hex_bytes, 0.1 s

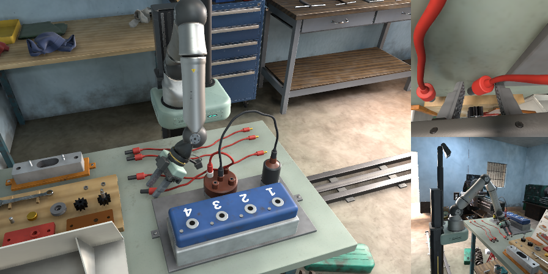R -174 802 758, -61 72 -33, 47 0 -88, 43. Base. Camera 819, 0 61 79, 100 1 0

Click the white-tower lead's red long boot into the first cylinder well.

81180A7F08008008009B7800800800
